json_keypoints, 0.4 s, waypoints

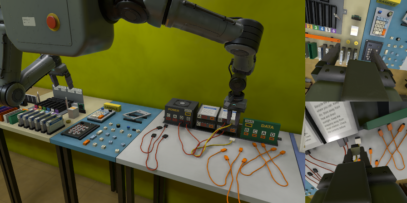R 468 -541 113, 14 -2 -99, -13 -99 0, 25. L 305 350 223, 26 0 -97, 0 -100 0, 94. Base. Camera -579 -568 593, 85 37 -36, 40 -92 1
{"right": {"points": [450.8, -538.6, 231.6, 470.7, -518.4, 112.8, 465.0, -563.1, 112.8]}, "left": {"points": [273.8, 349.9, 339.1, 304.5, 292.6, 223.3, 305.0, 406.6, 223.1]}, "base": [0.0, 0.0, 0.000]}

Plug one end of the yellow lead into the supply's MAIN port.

{"right": {"points": [457.4, -394.0, 231.9, 474.4, -384.2, 113.1, 473.5, -404.4, 113.0]}, "left": {"points": [273.7, 350.2, 339.3, 304.4, 292.9, 223.4, 304.9, 406.8, 223.3]}, "base": [0.1, 0.0, 0.000]}
